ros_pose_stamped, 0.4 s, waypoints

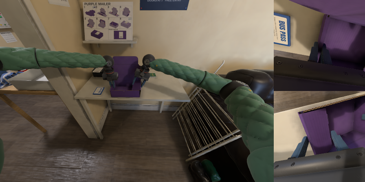R 765 29 81, -1 36 -93, -2 93 36, 64. L 764 239 57, 1 -1 -100, 2 -100 1, 9. Base. Camera 148 5 500, 78 4 -62, 5 -100 0
right_pose: {position: {x: 0.7655, y: 0.0293, z: 0.0813}, orientation: {x: 0.009, y: -0.983, z: -0.182, w: 0.002}}
right_gripper: {position: 0.0642}
left_pose: {position: {x: 0.7636, y: 0.2390, z: 0.0572}, orientation: {x: 1.000, y: 0.009, z: 0.003, w: 0.003}}
left_gripper: {position: 0.0089}
base: {forward: 0.0000, left: 0.0000, turn_left: 0.000}

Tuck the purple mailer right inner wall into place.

right_pose: {position: {x: 0.7657, y: 0.0401, z: 0.0755}, orientation: {x: 0.009, y: -0.997, z: -0.079, w: -0.001}}
right_gripper: {position: 0.0640}
left_pose: {position: {x: 0.7637, y: 0.2395, z: 0.0505}, orientation: {x: 1.000, y: 0.008, z: 0.002, w: 0.002}}
left_gripper: {position: 0.0074}
